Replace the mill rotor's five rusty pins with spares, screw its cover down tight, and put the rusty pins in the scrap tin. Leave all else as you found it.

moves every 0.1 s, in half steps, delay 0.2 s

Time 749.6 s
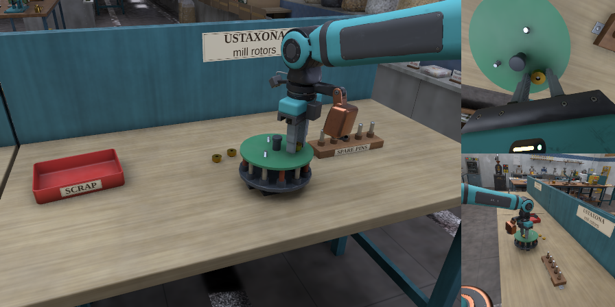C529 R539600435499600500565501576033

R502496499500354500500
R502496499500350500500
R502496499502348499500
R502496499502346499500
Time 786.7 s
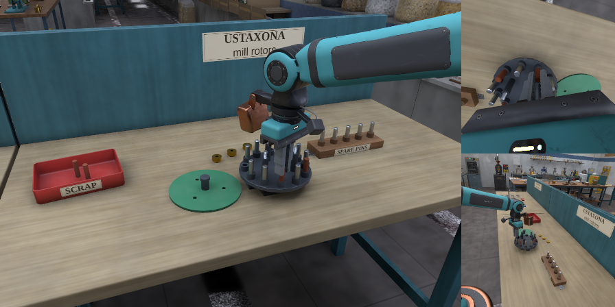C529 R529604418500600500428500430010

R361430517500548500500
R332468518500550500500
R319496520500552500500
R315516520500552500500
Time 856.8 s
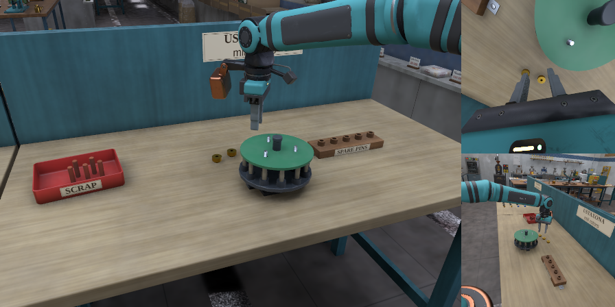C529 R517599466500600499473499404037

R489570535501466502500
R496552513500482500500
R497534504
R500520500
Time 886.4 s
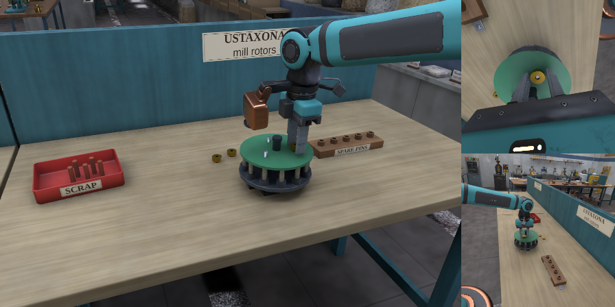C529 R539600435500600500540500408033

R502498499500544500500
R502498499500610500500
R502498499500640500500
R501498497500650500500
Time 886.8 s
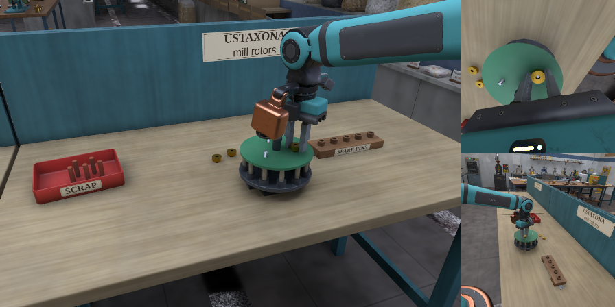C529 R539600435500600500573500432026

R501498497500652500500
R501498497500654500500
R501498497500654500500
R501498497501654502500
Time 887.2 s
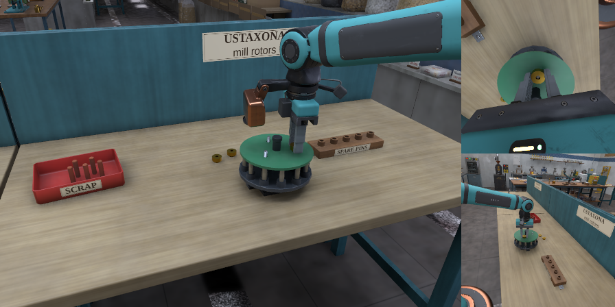C529 R539600435500600500506500400025

R501498497501652502500
R501498497501652502500
R501498497500654500500
R501498497500650500500
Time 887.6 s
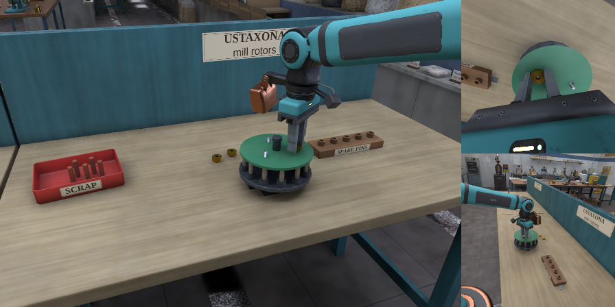C529 R539600435500600500431500427025

R501498497500634500500
R501498497500612500500
R500498496500596500500
R500498496500586500500
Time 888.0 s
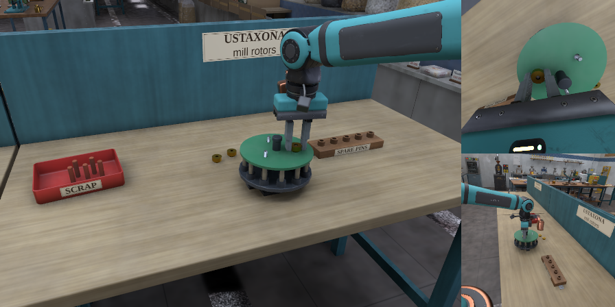C529 R539600435500600500400500498025

R500498496500584500500
R500498496500582500500
R500498496500582500500
R500498496500582500500
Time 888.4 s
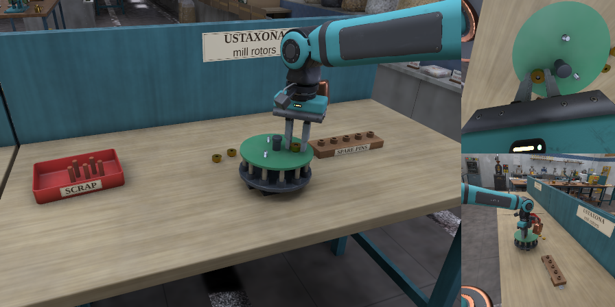C529 R539600435500600500411500546025

R500498496500582500500
R501498497500582500500
R499498498500582500500
R499498498500582500500
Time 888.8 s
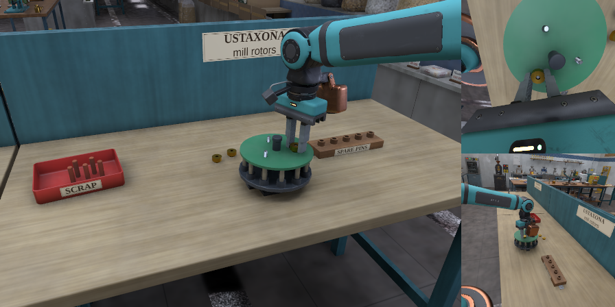C529 R539600435500600500439500579025

R498498496500582500500
R498498496500582500500
R498498496500584500500
R499498498500582500500
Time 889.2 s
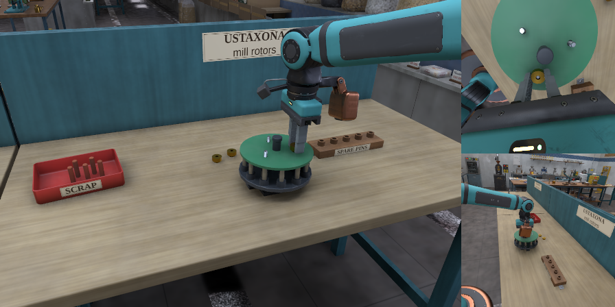C529 R539600435500600500478500598025

R499498498500570500500
R501498497500486500500
hold
hold
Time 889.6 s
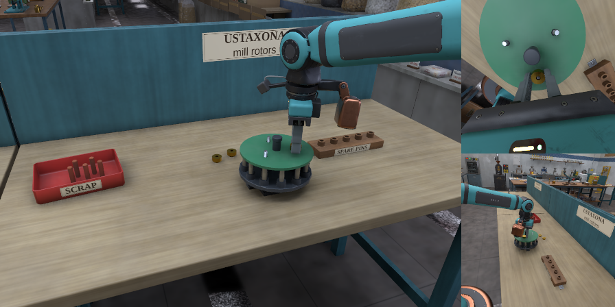C529 R538600435500600500514500599026

hold
hold
R501498497500514500500
R501498497500534500500
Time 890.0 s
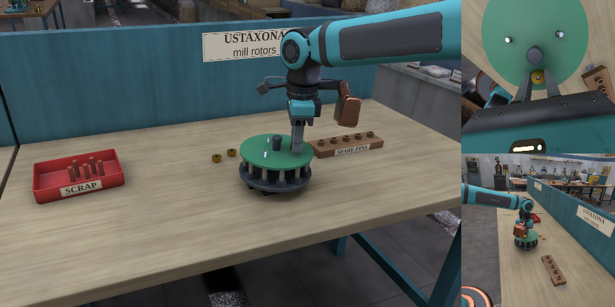C529 R539600435500600500505500600025

R501498497500546500500
R501498497500548500500
R501498497500536500500
hold
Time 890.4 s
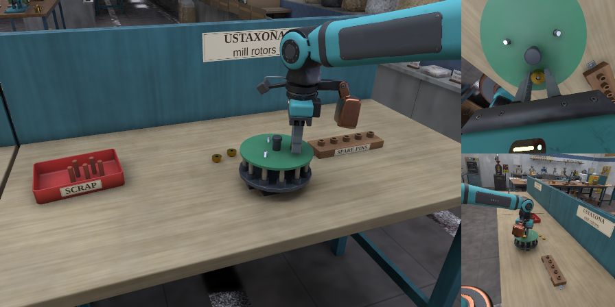C529 R539600435500600500514500599026

hold
hold
hold
R501498497500504500510
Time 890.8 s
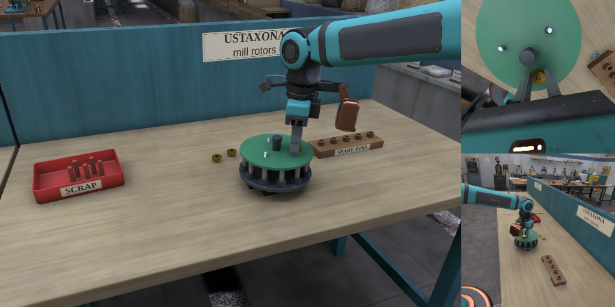C529 R539600435500600500528500596026

hold
hold
hold
R502494499500498500500
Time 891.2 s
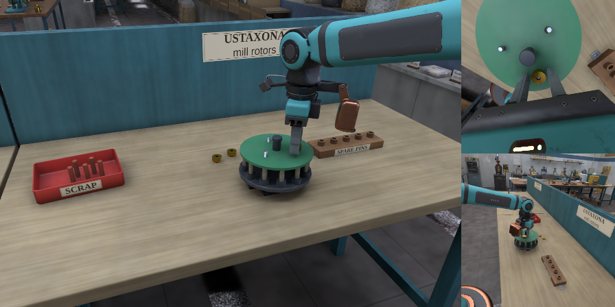C529 R539600435500600500529500596036

R500472500500488500500
R495448503500472500500
R474430515500438500500
R448430531500406500500
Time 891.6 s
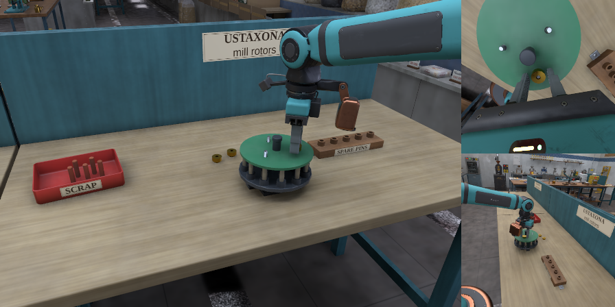C529 R538598435500600500527500596036

R419452548500378500500
R398480560500362500500
R386506567500354500500
R382522569501352502500
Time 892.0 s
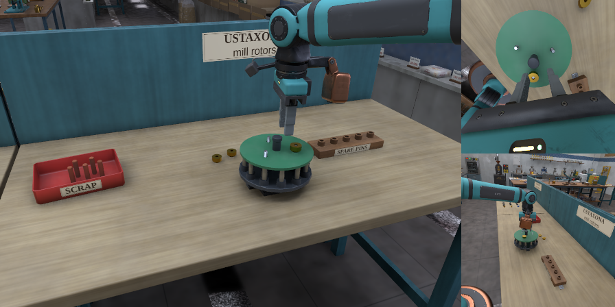C529 R531589440500600500479500598036

R384534568501350502500
R385544565501350502500
R389554565501350502500
R392564561501352502500
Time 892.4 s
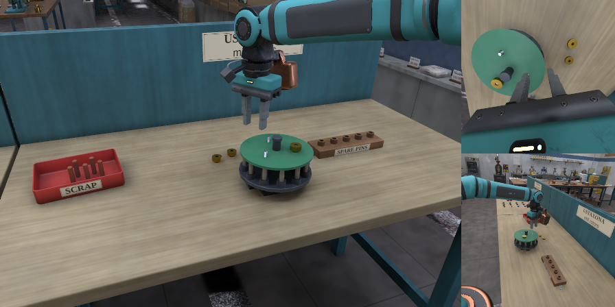C529 R513592451500600500416500554036

R403576556501354502500
R417586549501360502500
R443584533500378500500
R463576521501404502500
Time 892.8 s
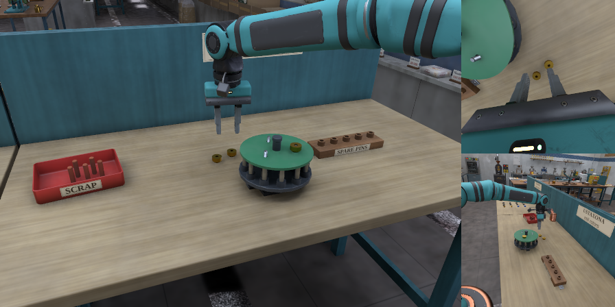C529 R497602460500600500402500479036

R484560508501438502500
R495548503
R498534501
R501522497
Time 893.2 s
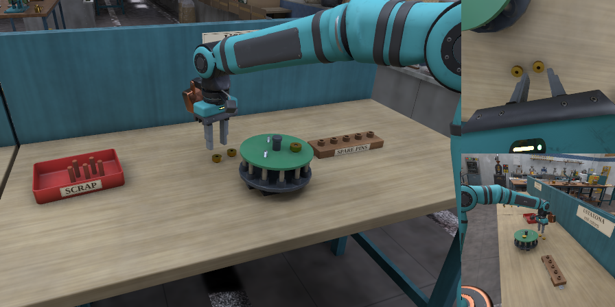C529 R490614464500600500425500434036

R501510497
R501504497500500500500
hold
hold
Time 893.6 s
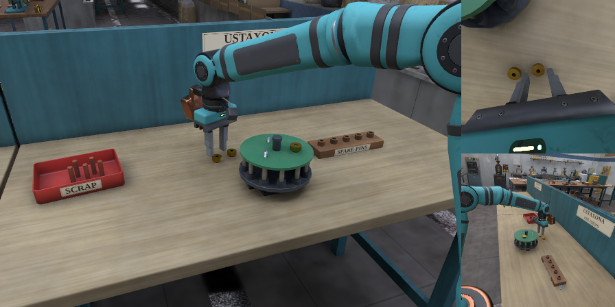C529 R490618464500600500427500432036

hold
R503510496
R502522495500498500500
R502532495
R502532495
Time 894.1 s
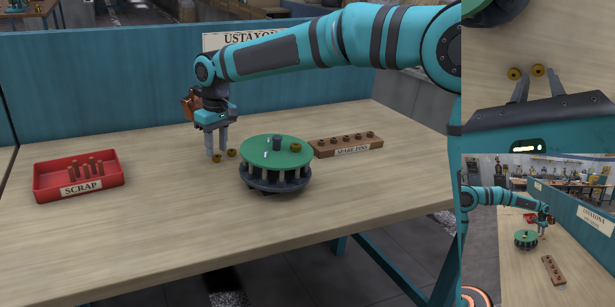C529 R490618464500600500427500432036

R501524497
R501512497500500500463
R501504497
hold
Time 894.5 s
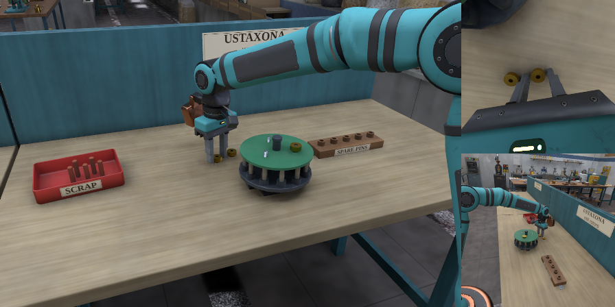C529 R491623464500600500427500431036

hold
R501496497500496500500
R501478497500480500500
R503456496500458500500
